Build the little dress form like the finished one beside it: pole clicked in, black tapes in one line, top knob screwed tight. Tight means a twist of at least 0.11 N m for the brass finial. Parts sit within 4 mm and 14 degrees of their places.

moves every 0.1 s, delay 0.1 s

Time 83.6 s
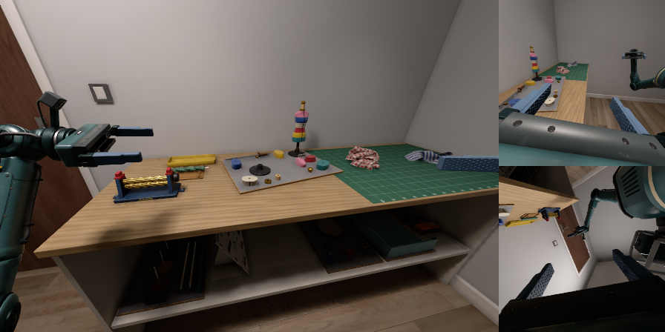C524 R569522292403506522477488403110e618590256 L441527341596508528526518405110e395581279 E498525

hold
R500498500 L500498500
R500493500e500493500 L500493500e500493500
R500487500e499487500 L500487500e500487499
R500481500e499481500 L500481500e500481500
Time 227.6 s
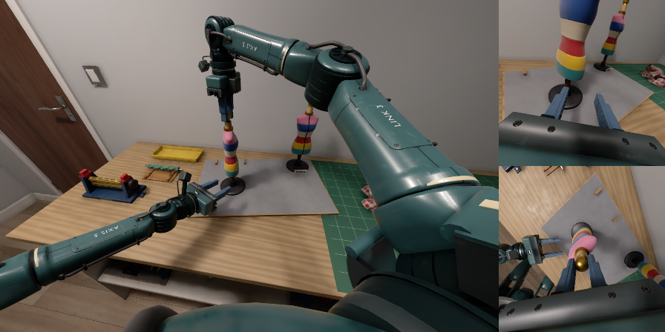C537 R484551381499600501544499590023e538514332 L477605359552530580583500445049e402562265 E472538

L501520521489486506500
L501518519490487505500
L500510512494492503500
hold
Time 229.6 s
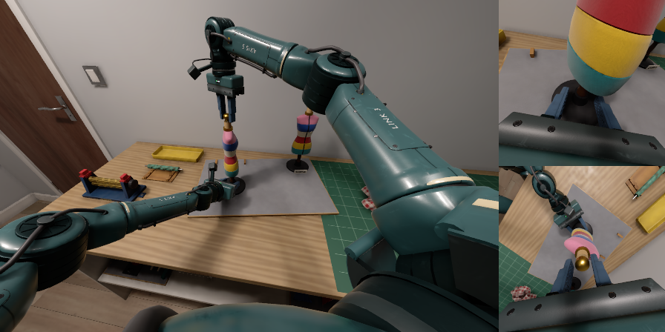C537 R484551381500600500414500552033e538516333 L482621381533547582593498464049e432560279 E472538

R500500500500445500500 L501501503500500500472
R500500500500444500500
R500500500500444500500
R500500500500444501500
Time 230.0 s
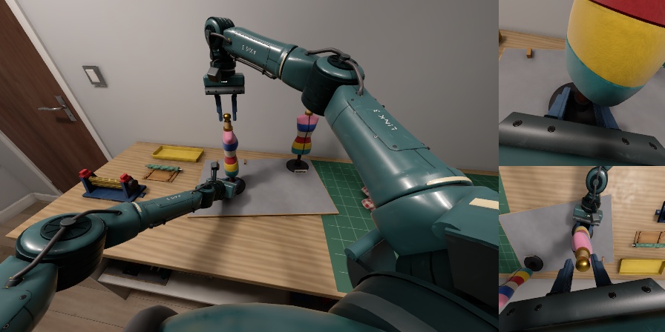C537 R484551381501600501404501472033e538517333 L482622382533547582593498463034e433561280 E472538

R500500500500444501500
R500500500500444500500
R500500500500444500500
R500500500500444500500
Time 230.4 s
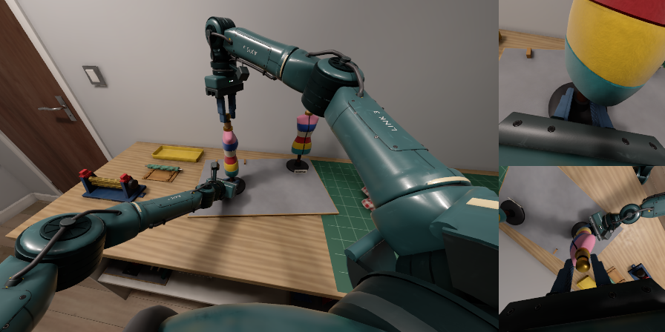C537 R484551381500600500457500410033e538518333 L482622382533547582593499463032e433561279 E472538

R500500500500444500500
R500499500500445500500
R500499500500445500500
R500500500500444500500
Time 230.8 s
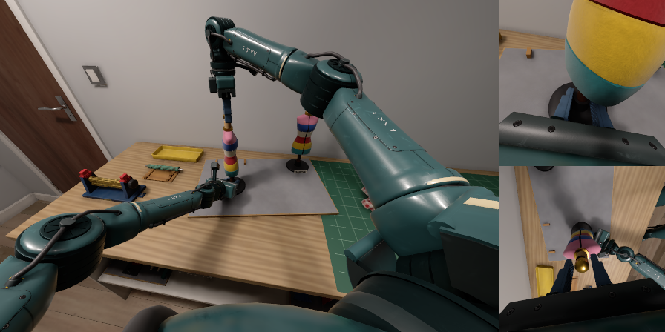C537 R484551381500600500528500404033e537518333 L482622382533547582593499463032e433561279 E472538

R500500500500444500500
R500500500500444500500
R500500500500444500500
R499500500500444500500e501496498
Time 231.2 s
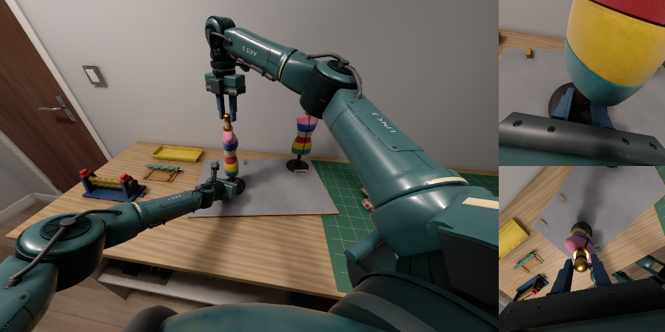C537 R484551381500600500590500456033e537519333 L482622382533547582593499463032e433561279 E472538

R499500500500444500500
R500499500500444500500
R501500500500448500500
R500500500500468500500
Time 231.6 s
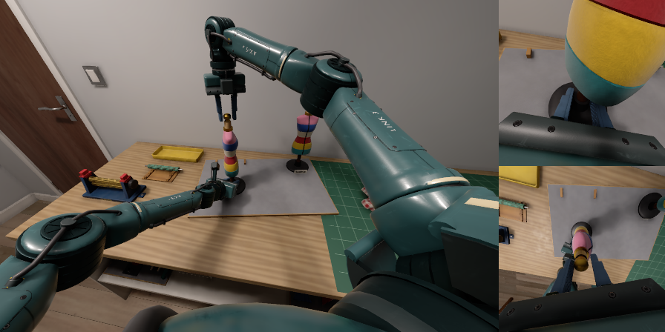C537 R484551381500600500589500546033e537518333 L482622382533547582593499463032e433561279 E472538

R500500500500488500500
hold
R500500500500500500486
hold
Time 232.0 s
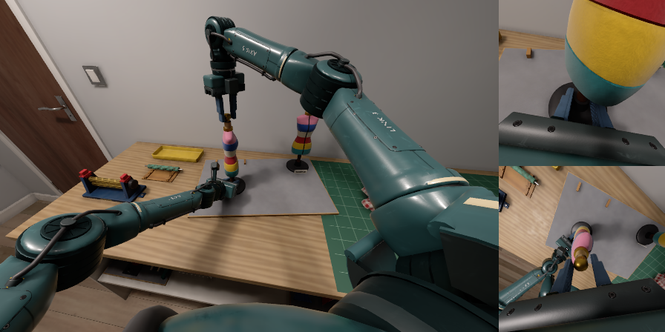C537 R484551381500600500578500563033e537518333 L482622382533547582593499463032e433561279 E472538

hold
hold
R501500501500505500500
R501500501500524500494
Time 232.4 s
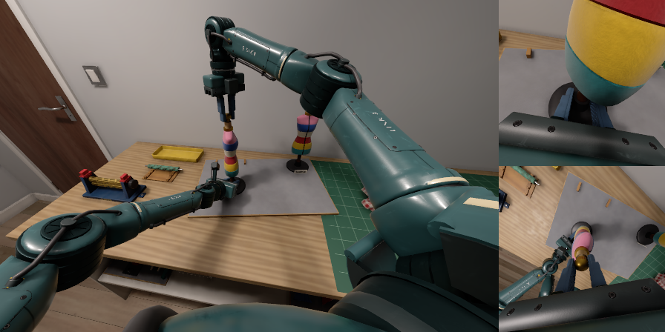C537 R484551381500600500578500563023e537518333 L482622382533547582593499463032e433561279 E472538

R501500500500544500500
R500500500500554500500
R501500501500556500500
R501500501500556500500
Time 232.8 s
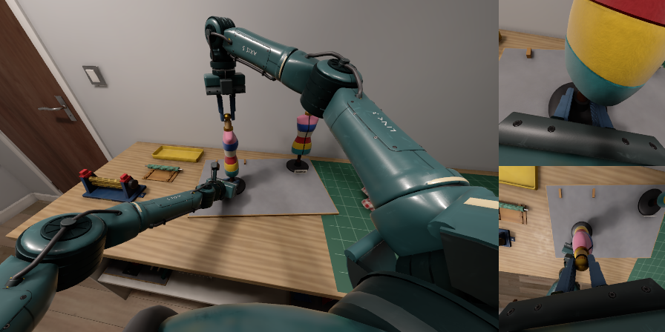C537 R484551381500600500600500502023e537518333 L482622382533547582593499463032e433561280 E472538

R501500501500556500500
R501500500500556500500
R501500500500556500500
R501500500500556500500
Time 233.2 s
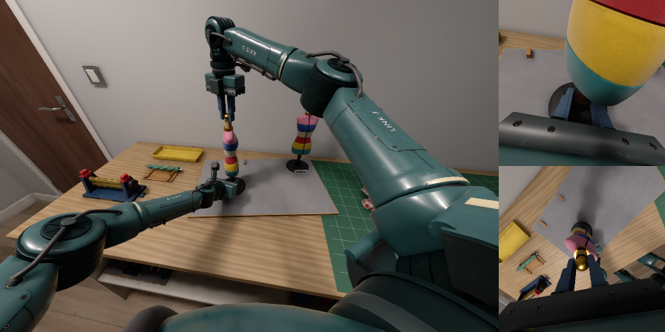C537 R484551381500600500569501428023e538518333 L482622382533547582593499463032e433561279 E472538

R501500501500556500500
R501500501500556500500
R501500500500556499500
R501500500500556499500
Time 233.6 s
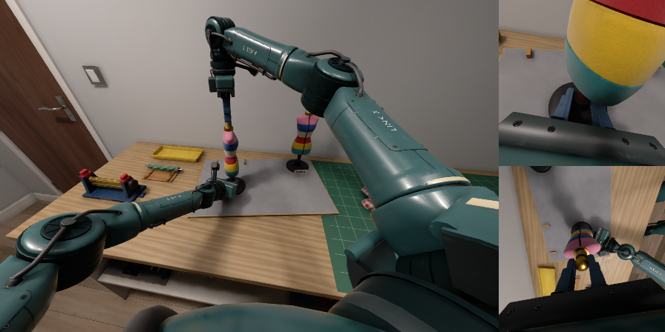C537 R484551381500600500493500400023e538518333 L482622382533547582593499463032e433561279 E472538

R501500500500556500500
R501500500500556500500
R501500500500556500500
R501501500500556500500
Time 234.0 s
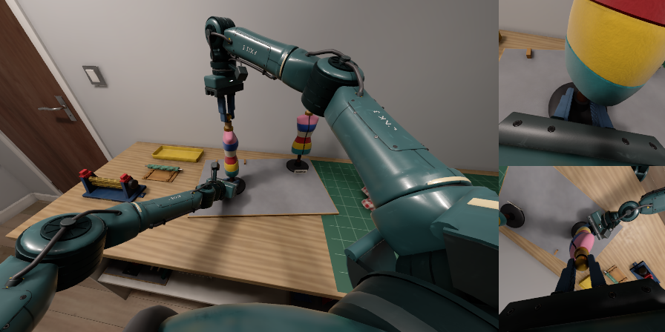C537 R484551381500600501428500431023e538517333 L482622382533547582593499463032e433561279 E472538

R501501500500556500500
R501501500500556500500
R500501500500556499500
R500501500500556500500
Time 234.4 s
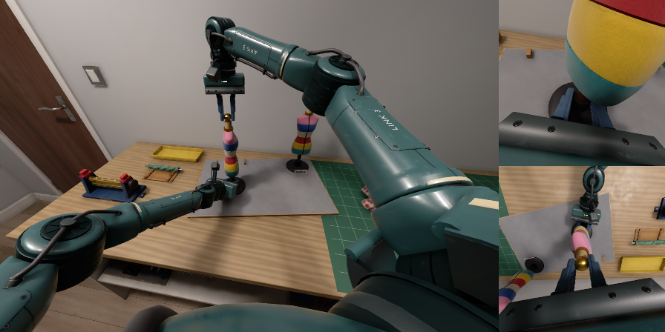C537 R484551381500600501401500517023e538517333 L482622382533547582593499463032e433561279 E472538

R501500500500556500500
R501500500500556500500e501495498
R501501500500556500500
R500501500500556500500
